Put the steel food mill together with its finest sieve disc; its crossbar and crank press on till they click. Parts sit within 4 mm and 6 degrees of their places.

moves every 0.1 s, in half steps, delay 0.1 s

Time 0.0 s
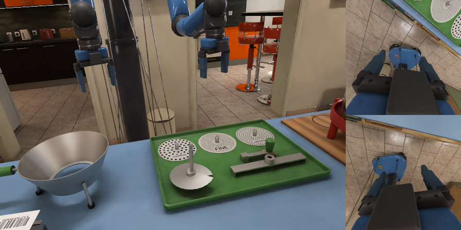C525 R431555431500600500416500445094e405521503 L534555451500600500416500445094e508514525

hold
B501500501
B505501502
B510503504
B515504506
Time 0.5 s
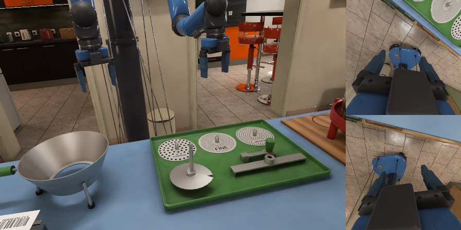C525 R432555431500600500417500445094e406521502 L535555451500600500417500445094e509514525

B519505508
B523506509
B527507511
B530508513
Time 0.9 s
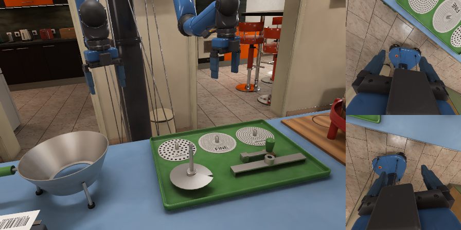C525 R442555424500600500418500443094e413521496 L545555447500600500418500443094e516514521

B532509514
B534509514
B536509515
B537510515
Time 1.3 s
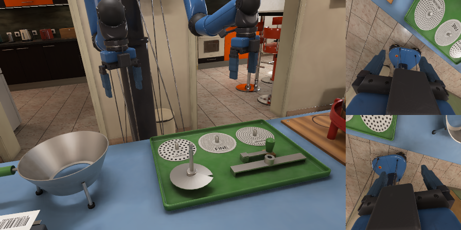C525 R459555414500600500421500439094e426521485 L561555442500600500421500439094e528514514

B537510515
B536510515
B534509515
B532509513
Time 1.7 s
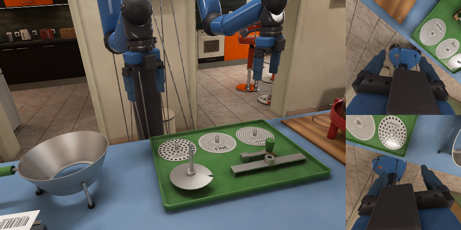C525 R478555404500600500424500435094e442521473 L579555436500600500424500435094e542514507

B530508512
B527507511
B524506510
B520505509
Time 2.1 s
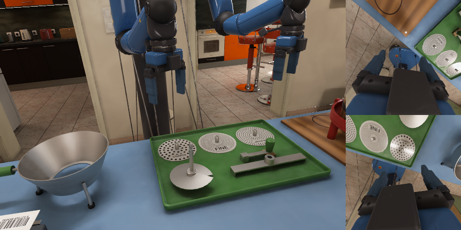C525 R493555397500600500426500433094e455521464 L593555433500600500426500433094e554514502

B516504507
B511503504
B505502502
hold
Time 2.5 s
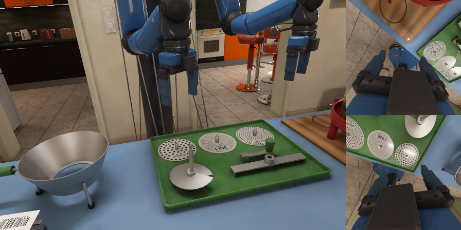C525 R501555393500600500427500431094e463521459 L600555431500600500427500431094e561514499

hold
hold
hold
hold
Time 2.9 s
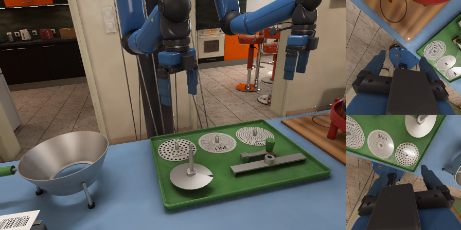C525 R500555394500600500427500431094e463521459 L599555432500600500427500431094e561514499

hold
hold
hold
hold
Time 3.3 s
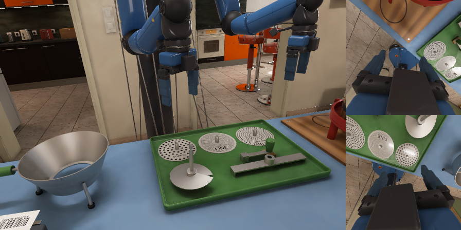C525 R501555393500600500427500431094e463521459 L600555431500600500427500431094e561514499

R512512503500500500460
R528526504500500500460
R541538508500500500460
R550546508500500500460
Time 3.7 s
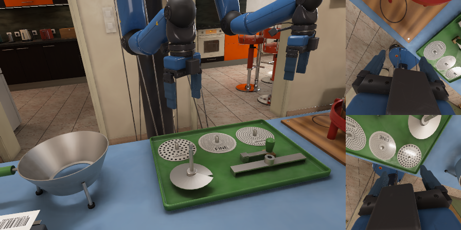C525 R505559394500600500427500431081e463521459 L599555431500600500427500431094e561514499

R555552509500500500466
R559556512
R559558512
R555558509
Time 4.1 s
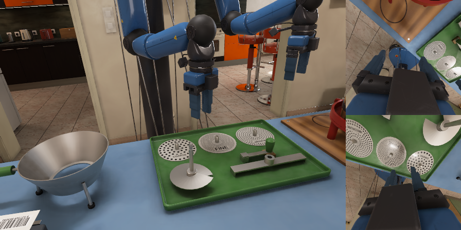C525 R517571397499600500427499431040e465521456 L600555431500600500427500431094e561514499

R545550509
R536540506
R524530504
R514518503
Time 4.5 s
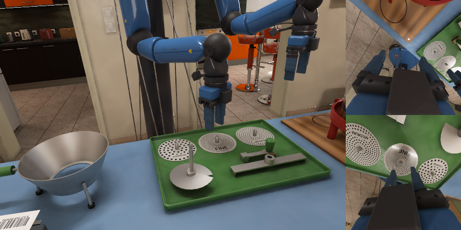C525 R526581398499600500427499431040e468521453 L600555431500600500427500431094e561514499

R506508501
R502502500500500498500
hold
hold
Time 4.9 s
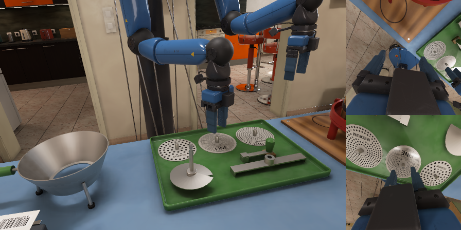C525 R528584399500600500427500431040e469521452 L599555431500600500427500431094e561514499

R500514500
R502530499
R502540499
R500540500
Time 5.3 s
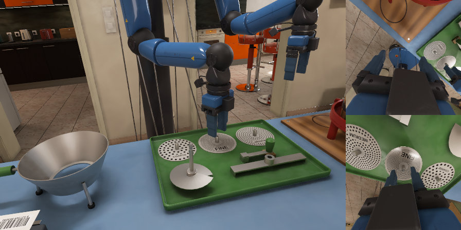C525 R529588398500600500427500431040e470521452 L599555431500600500427500431094e561514499

R500532500
R500522500
hold
hold
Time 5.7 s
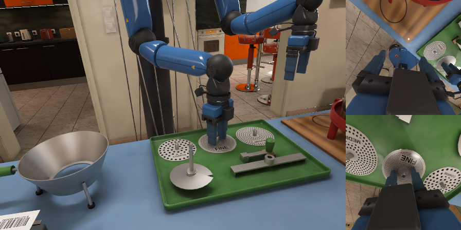C525 R528595398500600500427500431040e471521451 L600555431500600500427500431094e561514499

R500500500500500500460
R500500500
hold
hold
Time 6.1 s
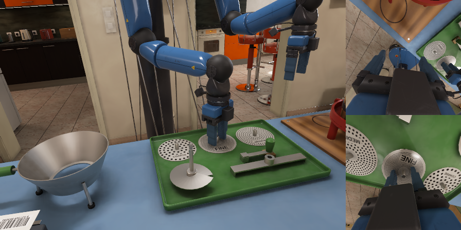C525 R528595398500600500427500431040e471521451 L599555431500600500427500431094e561514499

hold
hold
hold
hold
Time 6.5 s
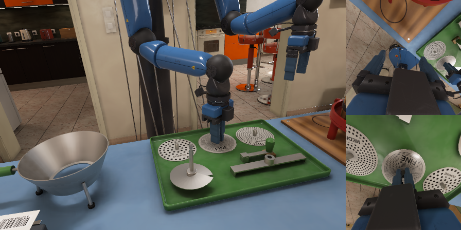C525 R528595398500600500427500431011e471521451 L600555431500600500427500431094e561514499

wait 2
R500480500
R498460500
R487442495
R470430489
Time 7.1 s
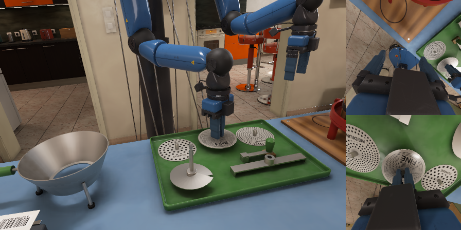C525 R528589398500600500427500431011e470521452 L600555431500600500427500431094e561514499

R447430479
R427438471
R414450465
R406462462
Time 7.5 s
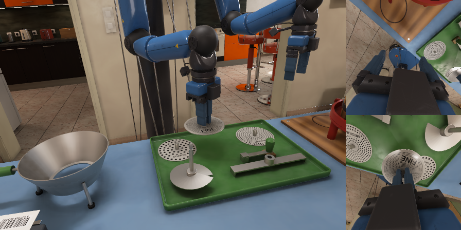C525 R518575394501600500427501431011e466521455 L600555431500600500427500431094e561514499

R402472461
R400478460
R399480458
R399482458
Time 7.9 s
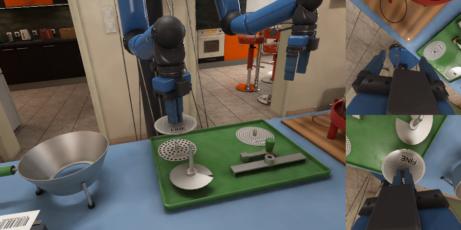C525 R494568384501600501427501431011e465521457 L599555431500600500427500431094e561514499

R399484458
R399486458
R399486458
R399488458
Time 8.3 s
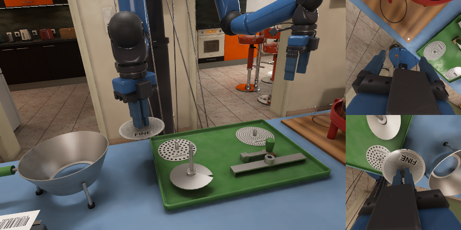C525 R475565375501600500427501431011e465521453 L600555431500600500427500431094e561514499

R397492457
R397494457
R401498458
R404502461
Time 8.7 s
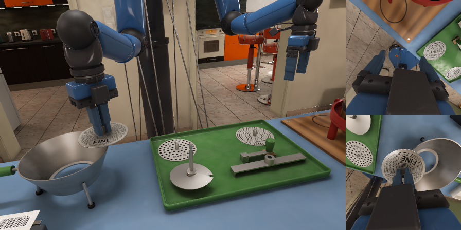C525 R450563364501600500427501431011e463520443 L600555431500600500427500431094e561514499

R418506466
R437508473
R455508481
R474506490
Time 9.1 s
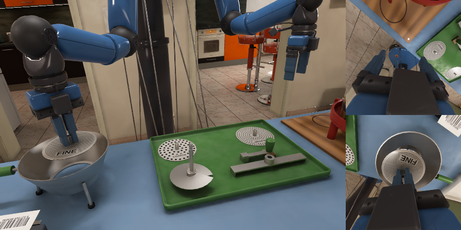C525 R433564357501600501427501431011e458518433 L599555431500600500427500431094e561514499

R489502495
R496500499
hold
hold
R500518502
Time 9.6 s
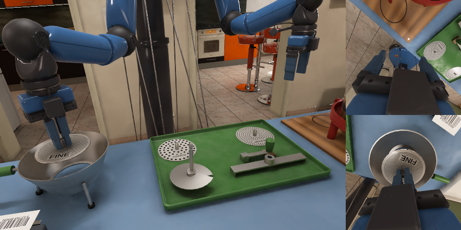C525 R431565356500600500427500431011e456517431 L600555431500600500427500431094e561514499

R499538504
R499552506
R499556504
R499550504
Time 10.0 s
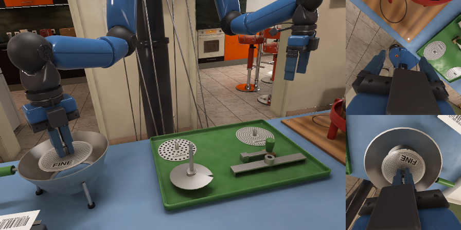C525 R431573357500600500427500431011e457518432 L599555431500600500427500431094e561514499

R500540502
R500532500
R500526500
R500520500
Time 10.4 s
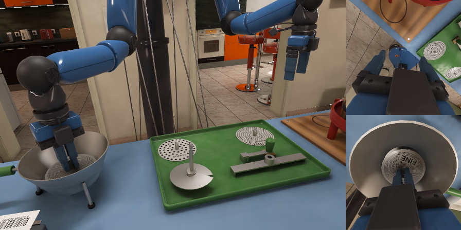C525 R431583357500600500427500431011e457518432 L599555431500600500427500431094e561514499

R500516500
R500512500
R500510500
hold
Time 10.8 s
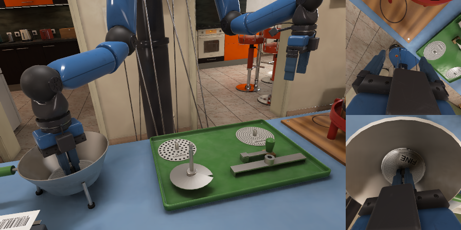C525 R431587357500600500427500431011e456517432 L599555431500600500427500431094e561514499

hold
R500502502500500500533
hold
hold
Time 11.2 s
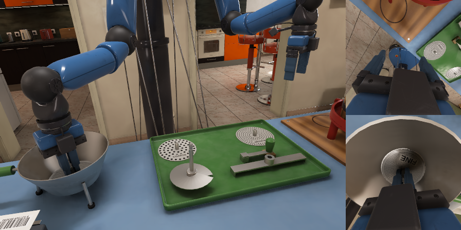C525 R431587357500600500427500431011e456517432 L600555431500600500427500431094e561514499

hold
hold
hold
hold
hold
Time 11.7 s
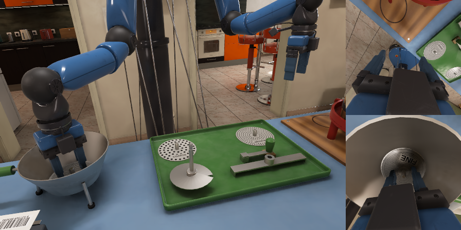C525 R431588357500600500427500431044e456517432 L599555431500600500427500431094e561514499

R500478500
R502456500
R514438501
R529428501
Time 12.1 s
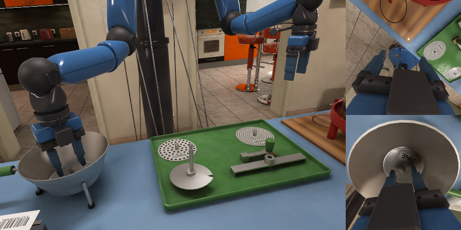C525 R431581357500600500427500431044e457518433 L599555431500600500427500431094e561514499

R550430497
R570438498
R584450499
R593462497
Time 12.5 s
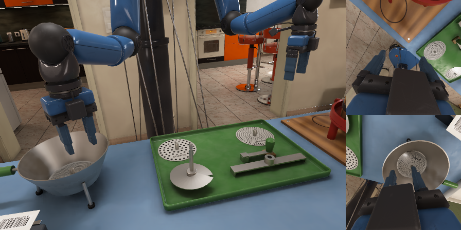C525 R444566357500600500427500431044e460518434 L599555431500600500427500431094e561514499

R597470498
R599476499
R599484499
R599488497
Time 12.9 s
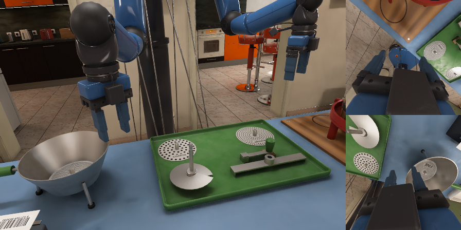C525 R465560357500600500427500431044e464519435 L599555431500600500427500431094e561514499

R601492497
R601498497
R599508499
R595516500
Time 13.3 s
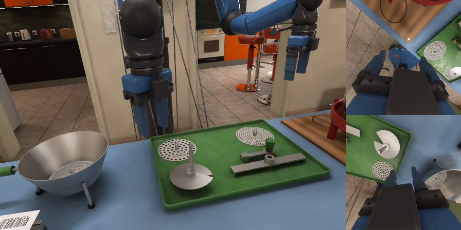C525 R487559357499600500427500431044e470518433 L599555431500600500427500431094e561514499

R579522498
R558524497
R537522500
R523516499
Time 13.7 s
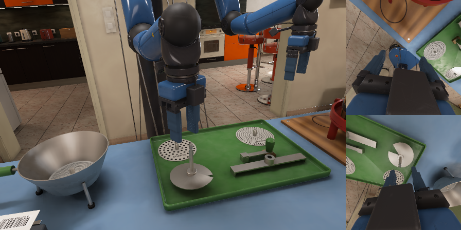C525 R502563357499600501427500431044e475517431 L600555431500600500427500431094e561514499

R510508500
hold
hold
R504516501
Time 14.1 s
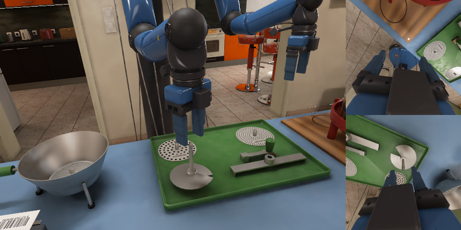C525 R505566357500600500427500431044e475517430 L599555431500600500427500431094e561514499

R506534499
R504550499
R500560498
R500560500
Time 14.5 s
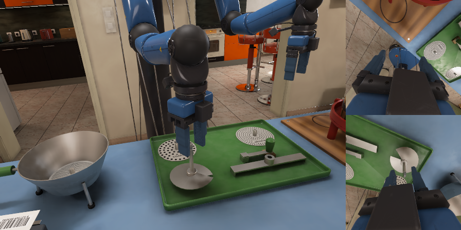C525 R506573357500600500427500431044e476517430 L600555431500600500427500431094e561514499

R500550502
R500536502
R500522500
R500510500
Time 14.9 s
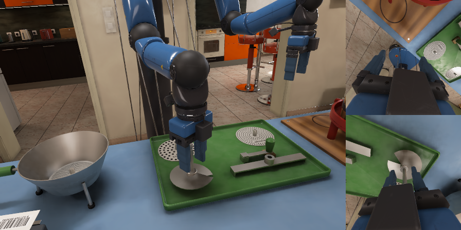C525 R506585357500600501427500431044e476517430 L599555431500600500427500431094e561514499

hold
hold
R498500500500500500460
R500500500500500500460
R500498500500500500460
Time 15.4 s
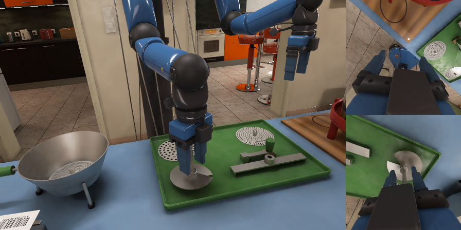C525 R506585357500600500427500431044e476517430 L599555431500600500427500431094e561514499

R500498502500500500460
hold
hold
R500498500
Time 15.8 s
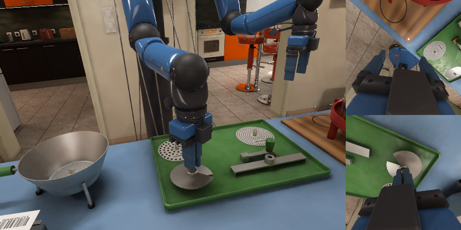C525 R506585357500600500427500431010e476517430 L599555431500600500427500431094e561514499

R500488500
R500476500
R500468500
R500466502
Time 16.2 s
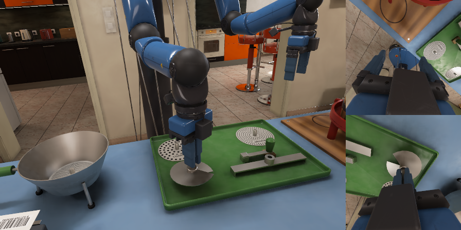C525 R506582357500600500427500431010e476517430 L600555431500600500427500431094e561514499

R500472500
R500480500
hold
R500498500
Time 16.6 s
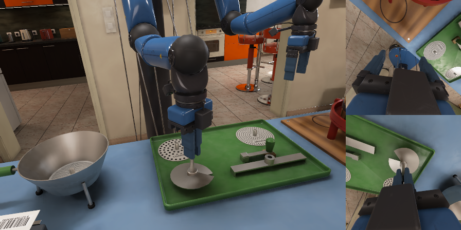C525 R506577357500600500427500431009e475517431 L599555431500600500427500431094e561514499

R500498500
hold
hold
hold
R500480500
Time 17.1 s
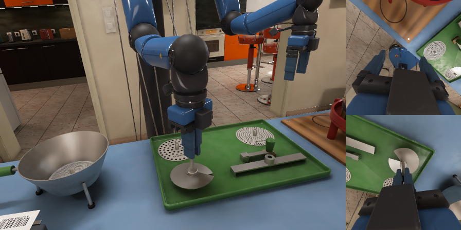C525 R506577357500600500427500431009e475517431 L599555431500600500427500431094e561514499

R500462500
R494444499
R487432495
R466428486
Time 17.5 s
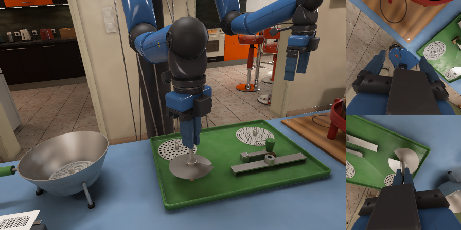C525 R505567356500600500427500431009e475517430 L600555431500600500427500431094e561514499

R446430477500502500500
R429442471
R417454468
R413466469500502502500
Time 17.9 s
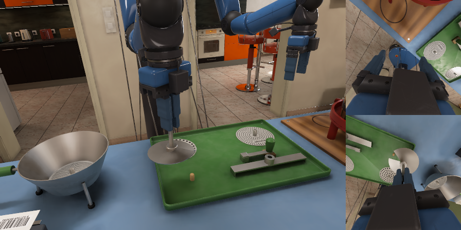C525 R495554352501600500427500432009e473516426 L600555431500600500427500431094e561514499

R411470469
R410476473
R406482480498502500500
R404488488
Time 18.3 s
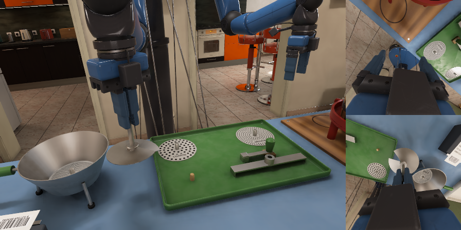C525 R472548344500600500426500433009e468514421 L600555431500600500427500431094e561514499

R402492498498502501500
R403496510
R406498523498502501500
R413500537498502501500
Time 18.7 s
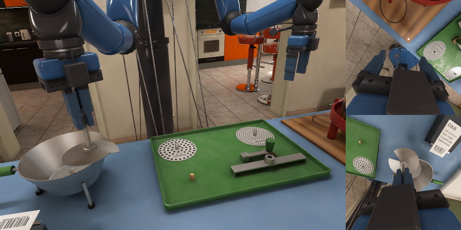C525 R450546344500600498425499434009e461513420 L599555431500600500427500431094e561514499

R422502545497502503500
R438504545
R454504540
R470504530
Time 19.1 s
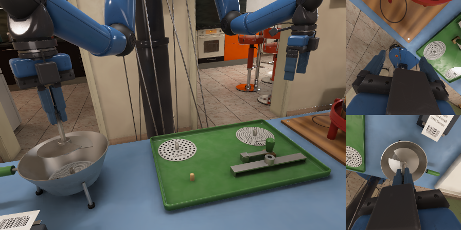C525 R434547353499600496424497435009e456516427 L599555431500600500427500431094e561514499

R483502519
R492502508
hold
hold
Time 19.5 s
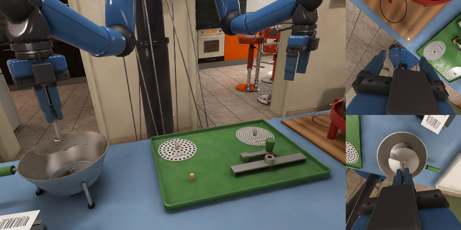C525 R431548357499600496424497435009e456517430 L599555431500600500427500431094e561514499

hold
R501506502502500499500
R501518502507500497500
R500532502
R500540500
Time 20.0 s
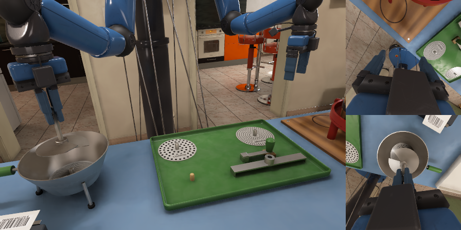C525 R431550357500600499424499435009e456517429 L599555431500600500427500431094e561514499

R500542500
R500536500
R500528500500500500500
R500522502
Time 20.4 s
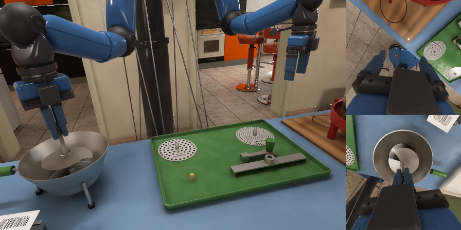C525 R431560357500600500424500435009e456517431 L599555431500600500427500431094e561514499

R500520502
R500520500
R502520500
R501518502
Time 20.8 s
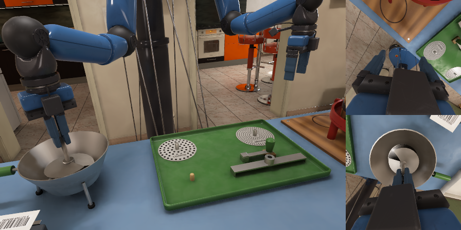C525 R431565357500600500424500435009e456517432 L599555431500600500427500431094e561514499

R500516502
R500514502
R500508500
hold
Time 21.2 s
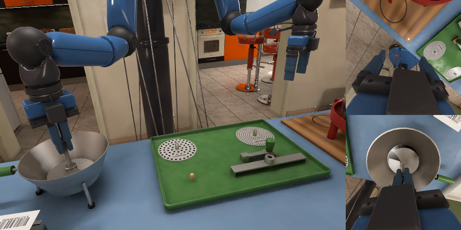C525 R431569357500600500424500435009e457518432 L599555431500600500427500431094e561514499

hold
R500502500500500500539
hold
hold
hold
